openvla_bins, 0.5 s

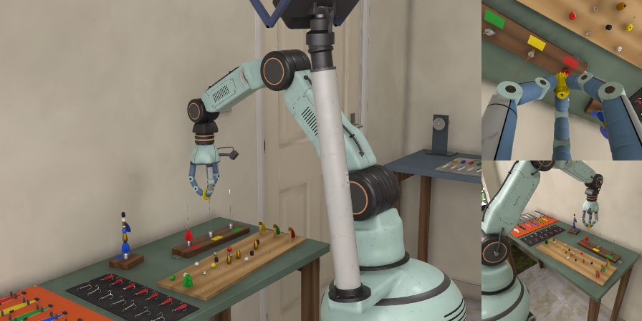R -106 94 1833, 2 98 20, -64 17 -75, 14, tips 0 -14 146, 13 7 147, -14 8 146. Base. Camera 679, -2 -98 -22

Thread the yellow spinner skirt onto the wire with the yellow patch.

131 117 179 128 128 128 1 128 128 128 128 128 128 128 128 128 128 128 128
